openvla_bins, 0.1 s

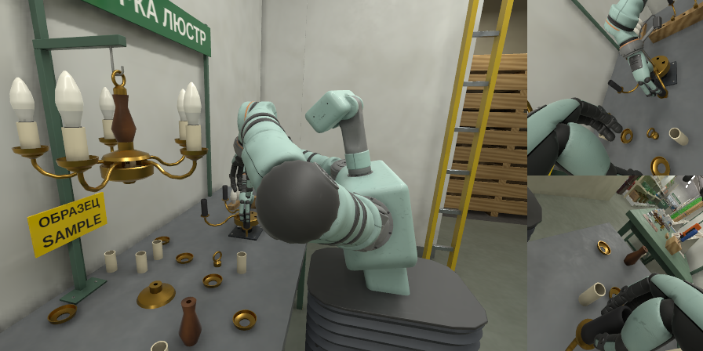R -60 146 912, -4 97 23, -20 22 -95, 16, tips 12 24 104, 21 53 106, 5 52 105. L -53 38 668, -2 97 24, 51 21 -83, 46, tips 13 -10 105, 20 -69 105, 5 -69 105. Base. Camera 498, 2 -97 -24

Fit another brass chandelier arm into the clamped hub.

128 128 128 128 128 128 5 128 128 128 128 128 128 128 128 128 128 128 128 128 128 128 147 128 128 128 128 128 128 128 128 128 128 128 128
